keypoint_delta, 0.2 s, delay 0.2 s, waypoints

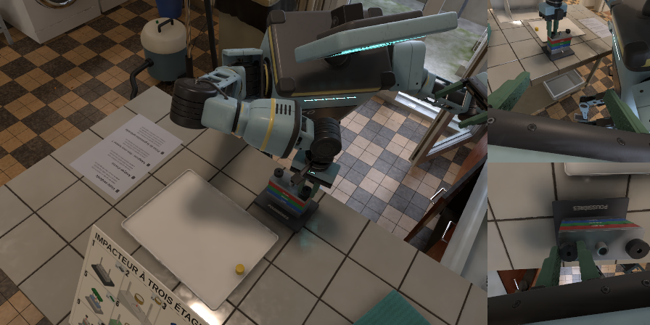R 225 821 567, 0 100 -1, -88 0 47, 24. L 608 664 743, -87 45 -19, -20 3 98, 110. Base. Camera 950, 5 78 62, 100 -6 0

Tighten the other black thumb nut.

R500500502481500490519500506 L500500500 B500500500
